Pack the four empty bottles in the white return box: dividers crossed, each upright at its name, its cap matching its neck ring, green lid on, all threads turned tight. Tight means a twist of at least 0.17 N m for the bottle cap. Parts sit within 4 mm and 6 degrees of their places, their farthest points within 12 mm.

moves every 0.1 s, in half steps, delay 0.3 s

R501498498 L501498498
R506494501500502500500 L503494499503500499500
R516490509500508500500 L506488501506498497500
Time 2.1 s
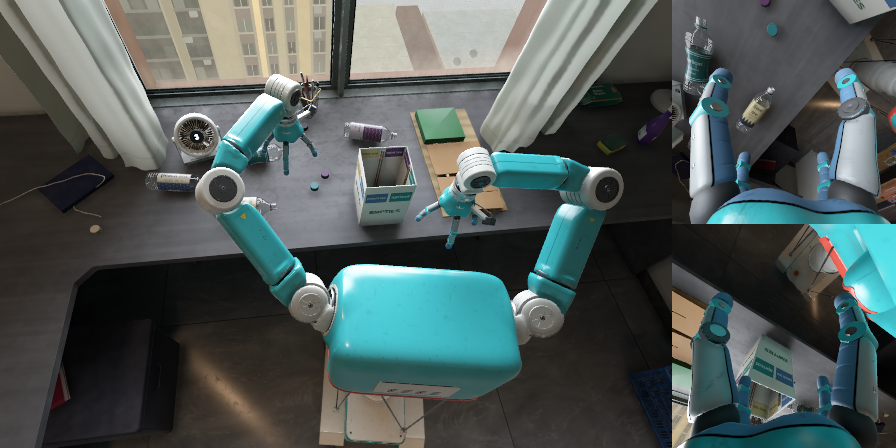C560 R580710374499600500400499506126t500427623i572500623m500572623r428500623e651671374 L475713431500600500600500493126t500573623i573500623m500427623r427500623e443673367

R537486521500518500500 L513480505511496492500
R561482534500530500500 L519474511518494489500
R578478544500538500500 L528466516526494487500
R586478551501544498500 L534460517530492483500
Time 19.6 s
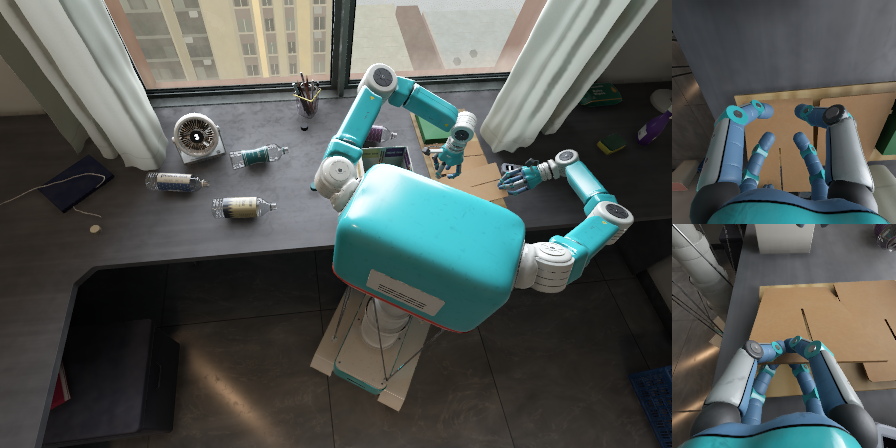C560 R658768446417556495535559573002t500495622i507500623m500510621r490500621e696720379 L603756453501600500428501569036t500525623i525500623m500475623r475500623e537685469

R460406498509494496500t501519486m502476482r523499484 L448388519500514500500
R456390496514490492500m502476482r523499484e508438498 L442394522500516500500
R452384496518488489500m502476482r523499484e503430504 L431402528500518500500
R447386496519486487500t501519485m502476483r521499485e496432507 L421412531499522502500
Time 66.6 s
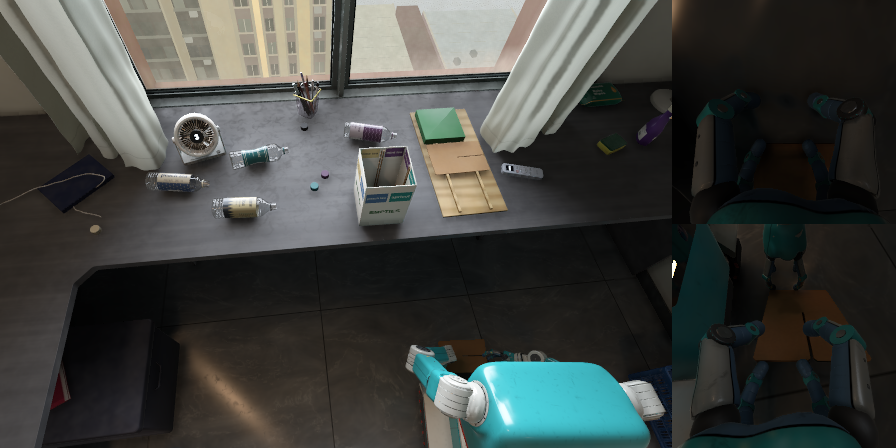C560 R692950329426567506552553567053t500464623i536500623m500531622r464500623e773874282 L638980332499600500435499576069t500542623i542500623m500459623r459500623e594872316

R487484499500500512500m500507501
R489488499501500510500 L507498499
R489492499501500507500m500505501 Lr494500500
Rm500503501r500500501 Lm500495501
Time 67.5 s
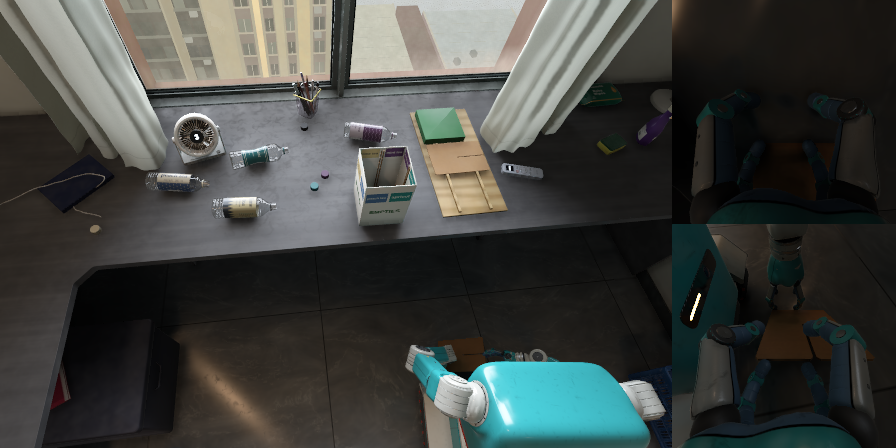C560 R689944329418557506545558567061t500464623i536500623m500538623r468500622e773874280 L638980332499600500435499576070t500542623i542500623m500458623r458500623e593872316

R496494500503500511500r496500502
R494490499501500514500r496500502
R492490498502500517500m500498500r495500501
R492490498502500517500r495500501 L505496498
R491488500502500517500
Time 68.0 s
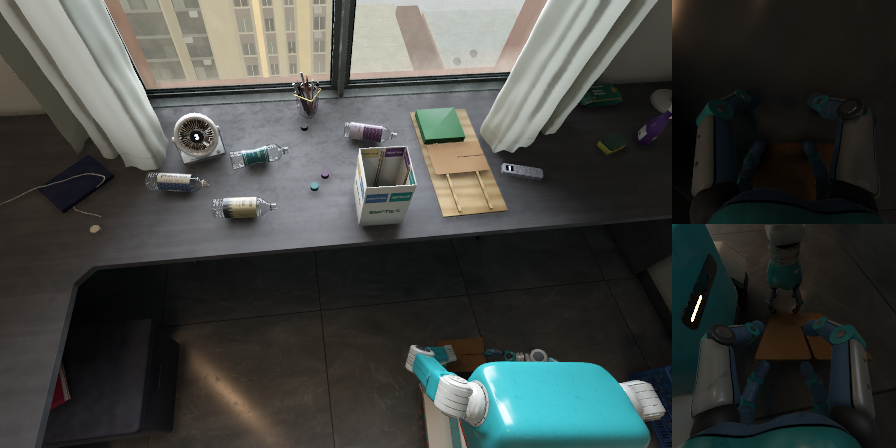C560 R689944329416553506543560568060t500464623i536500623m500537623r467500623e772874278 L638980332499600500435499576070t500542623i542500623m500458623r458500623e593872316

R491488500502500517500m500499500r495500501 L504498500
R491490500503500515500r497500501 L504500500m500496500
R496490500502502513500r501500499 Lm500501499r499500500
R498494499500502509500r503500499
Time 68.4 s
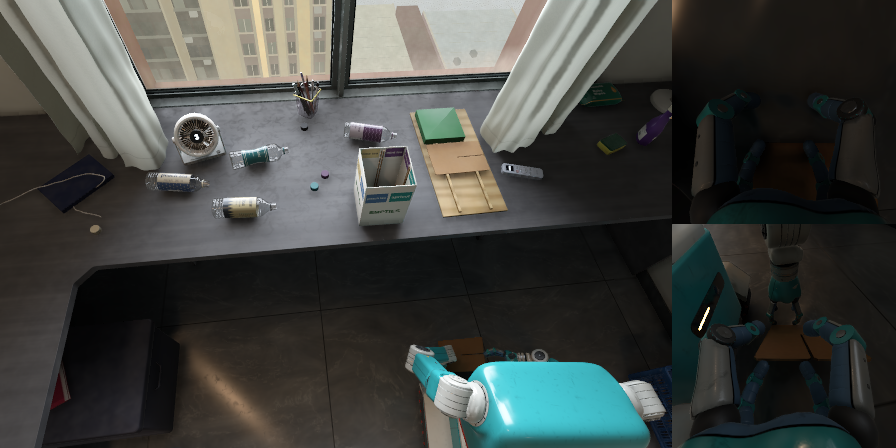C560 R688941329410543507536564568059t500464623i536500623m500536623r464500623e769876276 L638980332499600500435499576071t500542623i542500623m500457624r457500623e593872316

R498496499500500504500 L500498500m500503500r500500501
hold
Lm500502500r501500501
Lr501500500
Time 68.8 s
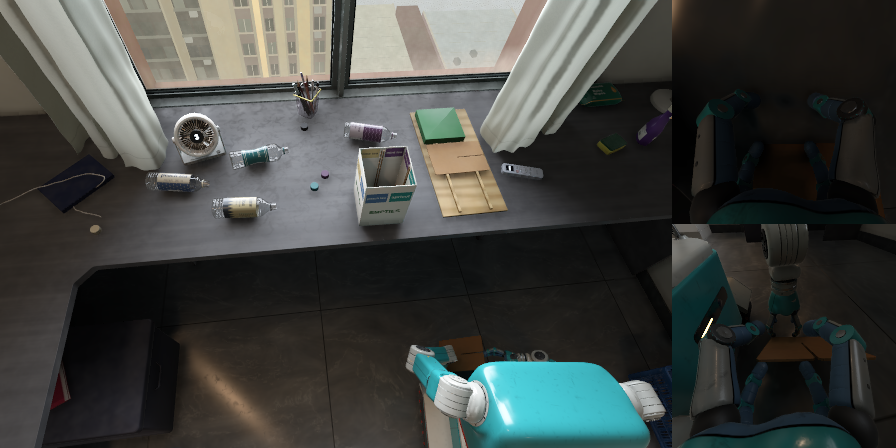C560 R687940329406534508530566569058t500464623i536500623m500536623r463500623e766877275 L638980332500600500435500576073t500542623i542500623m500456623r456500623e594872316

hold
Lr501500499
R500500500 L500498500r501500499
L500500500r501500500
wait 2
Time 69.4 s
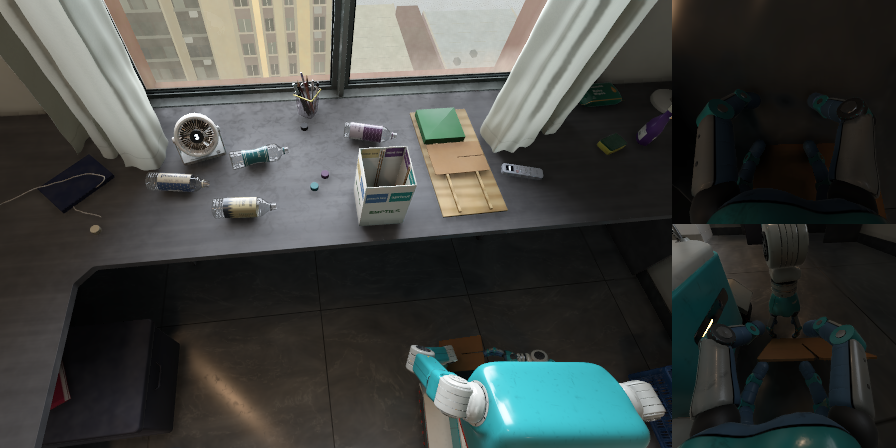C560 R686939329406534508529566569058t500464623i536500623m500535623r464500623e766877275 L638980332500600500435500576070t500542623i542500623m500458623r457500623e594872316

hold
R497500501500498500500
R495502502499496497500
R492504502499498493500
R491506504499500486500
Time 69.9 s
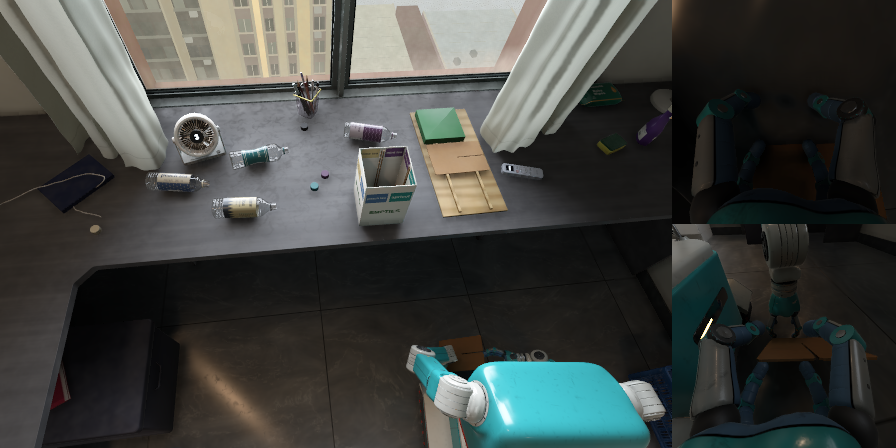C560 R686940329406534508529566569058t500464623i536500623m500535623r464500623e765877275 L639980332500600500435500576070t500542623i542500623m500458623r458500623e594872315

R486506504499500481500 L500500500
R486504504499500474500e521490528
R486504504499500469500e527486538
R488504505499500469500
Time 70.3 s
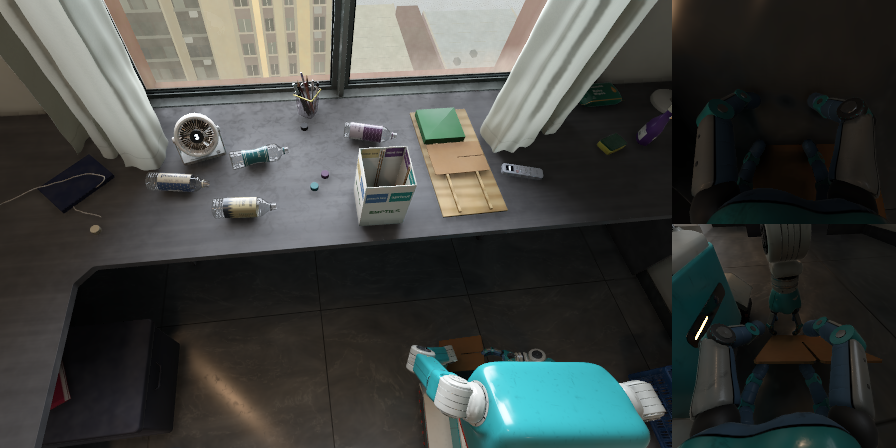C560 R685941330408539506532565569058t500464623i536500623m500535623r464500623e765877277 L638980332500600500435500576070t500542623i542500623m500458623r458500623e594872315

R489502503497500469500 L500498500
R491500504497500469500
R491500504500500472500
R493502501500502475500
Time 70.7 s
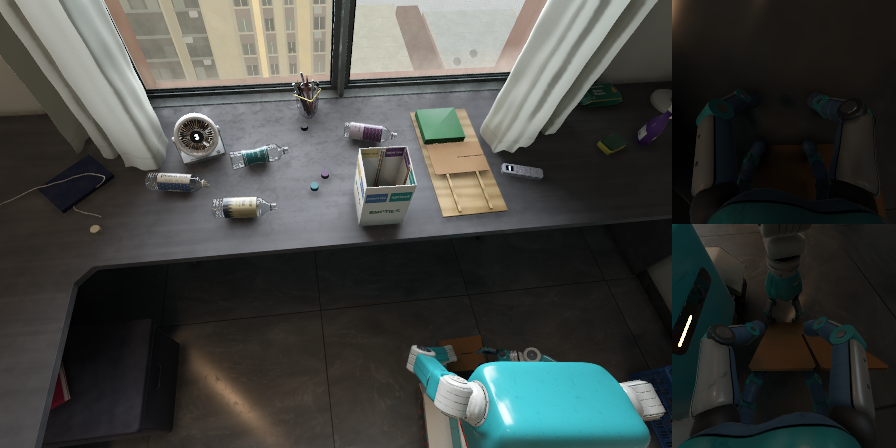C560 R682943330418557505545558568058t500464623i536500623m500535623r464500623e770875284 L639980332500600500435500576070t500542623i542500623m500458623r459500623e594872315

R496500503499502481500 Lr499500500
R499498502498500487500
hold
R498498499501500498500
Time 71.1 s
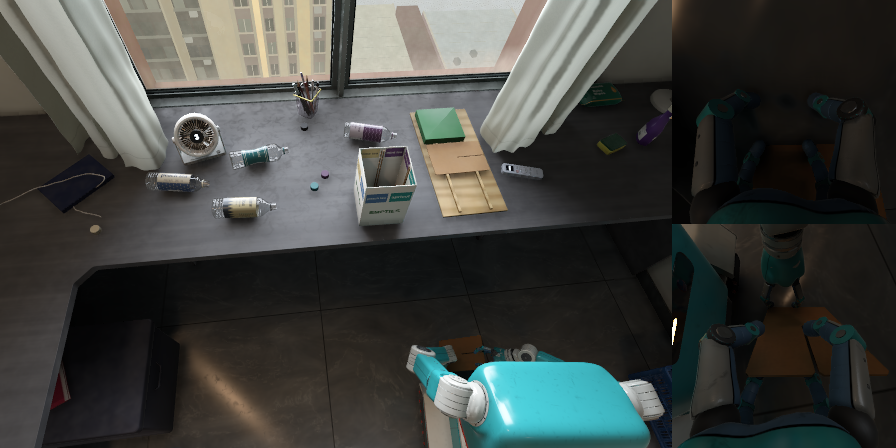C560 R680944331432573505556548568058t500464623i536500623m500535623r464500623e769874288 L639980332500600500435500576070t500542623i542500623m500458623r459500623e594872315

hold
hold
Rt500504500i496500500m500496500r504500500
Rt500505500i495500500m500495500r505500500
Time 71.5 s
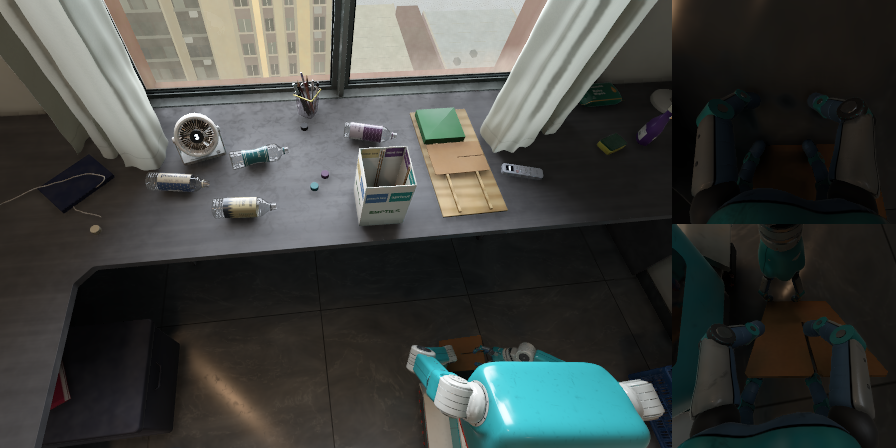C560 R680945331436577504559545567058t500464623i536500623m500535623r464500623e768875289 L639980332500600500435500576070t500542623i542500623m500458623r459500623e594872315

Rt500505500r505500500
Rt500505500i495500500m500495500r505500500
Rt500505500i495500500m500495500r505500500 Lm500501501
Rt500505500i495500500m500495500r505500500
Rt500505500i495500500m500495500r505500500
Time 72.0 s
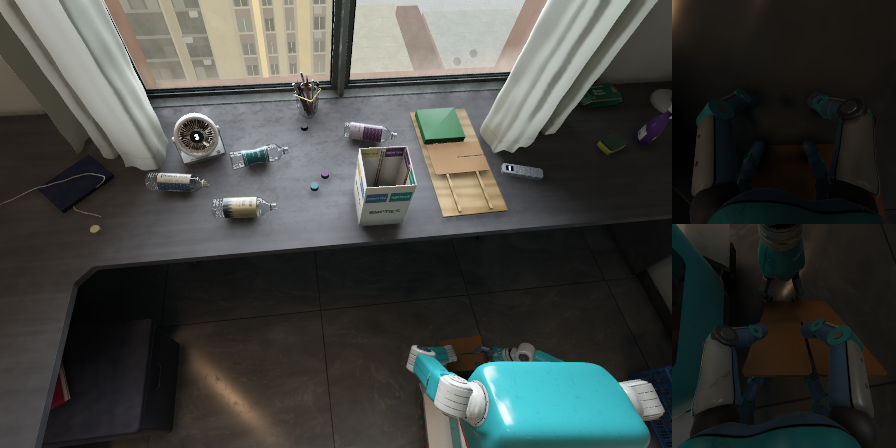C560 R680945331436577504559545567050t500468623i532500623m500532623r468500623e768875288 L639980332500600500435500576070t500542623i542500623m500458623r459500623e594872315

Rt500505500i495500500m500495500r505500500
Rt500505500i495500500m500495500r505500500 L498500499
Rt500505500i495500500m500495500r505500500
Rt500505500i495500500m500495500r505500500 L498498499m500499500
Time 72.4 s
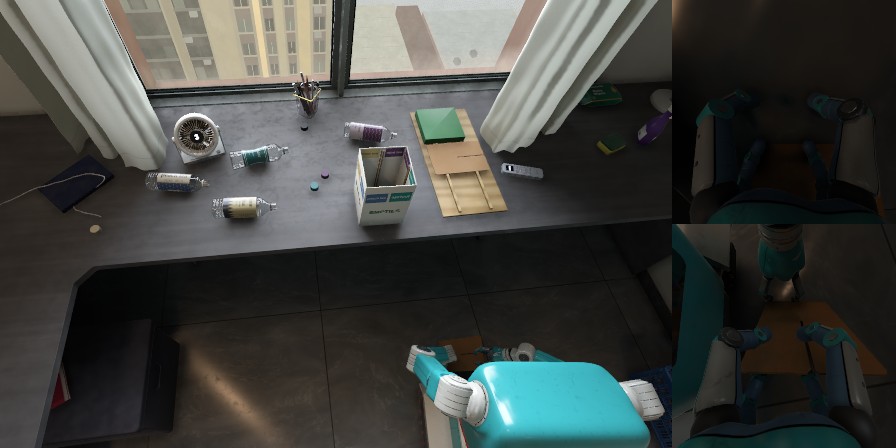C560 R680945331436577504559545567039t500474623i527500623m500527623r473500623e768875288 L639980332500600500435500576070t500542623i542500623m500459624r458500623e594872315

Rt500505500i495500500m500495500r505500500
Rt500505500i495500500m500495500r505500500
Rt500505500i495500500m500495500r505500500 L500500500
Rt500505500i495500500m500495500r505500500
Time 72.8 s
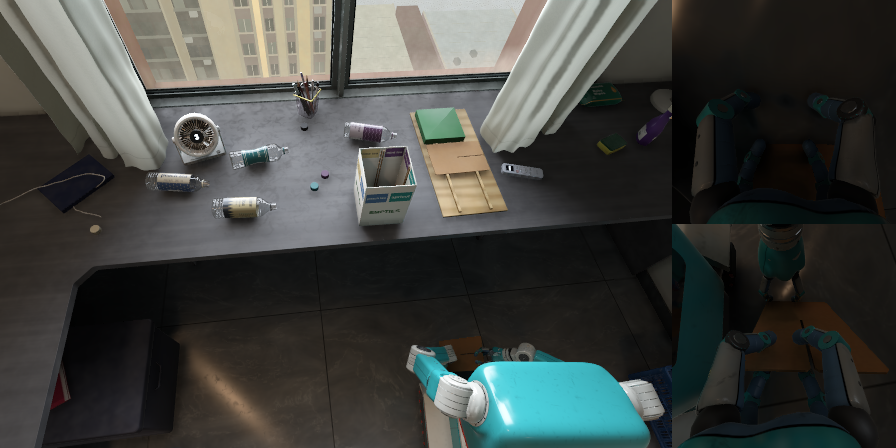C560 R680945331436577504559545567028t500480623i521500623m500521623r479500623e768875288 L639980332500600500435500576070t500542623i542500623m500459624r458500623e594872315

Rt500505500i495500500m500495500r505500500 L500498500
Rt500505500i495500500m500494500r505500500
Rt500505500i495500500m500494500r506500500
Rt500505500i494500500m500494500r506500500
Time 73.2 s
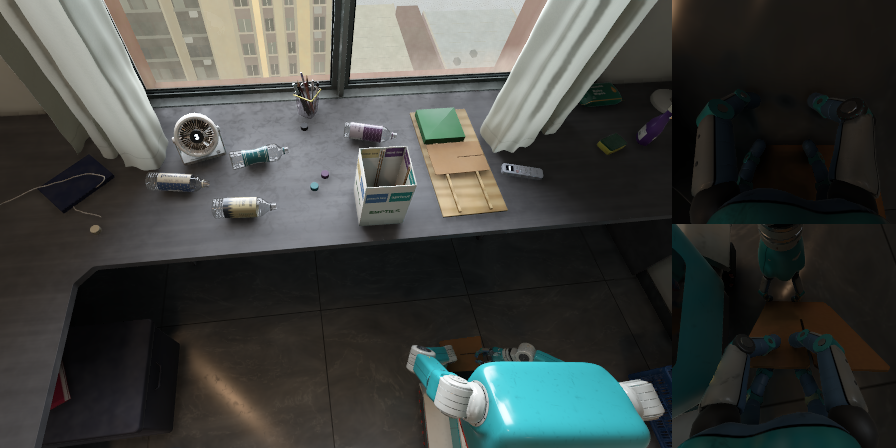C560 R680945331436577504559545567016t500486623i516500623m500516623r484500623e768875288 L638980332500600500435500576070t500542623i542500623m500459623r458500623e594872315

Rt500500499i494500500m500498500r506500500
Rt500499500i494500500m500499499r501500499 Lm500499500
Rt500506497i493500496m500491495r508500495
Rt500516492i481500487m500478487r521500487
